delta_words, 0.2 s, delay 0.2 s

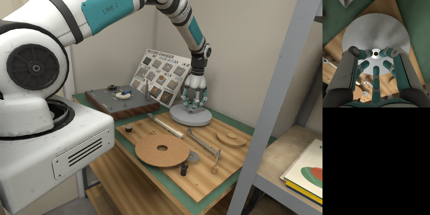R 180 349 845, 0 100 0, 68 0 -74, 37, tips 0 -27 147, 25 -8 146, 16 21 146, -16 21 146, -26 -8 147. Base. Camera 436, 3 41 91, 100 -8 0

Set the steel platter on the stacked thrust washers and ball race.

R left 1 down 10 tipaway 0 open 1t500500500i500500500m500500500r500500500l500500500
